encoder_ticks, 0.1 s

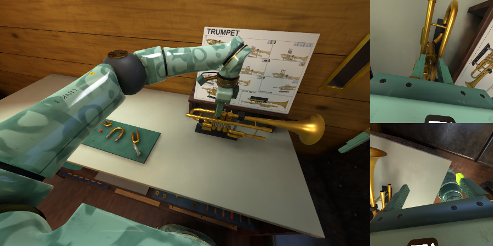R joints 90 79 -66 125 -130 133 -122, 360 -360 241, -1 0 -100, -87 -50 1, 110. L joints 100 2 -91 62 -122 109 -66, 547 -13 175, 0 0 -100, 100 0 0, 27. Torso joints 330. Base. Head 15 48. Camera 145 20 524, 65 17 -74, 26 -97 0
3074,2946,1300,3470,572,3565,660,110,3183,2068,1008,2750,657,3293,1302,27,330,0,0,2048,2218,2595

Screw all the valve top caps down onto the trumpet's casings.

3073,2946,1299,3470,571,3564,660,110,3180,2113,1012,2805,647,3297,1310,26,330,0,0,2048,2216,2595
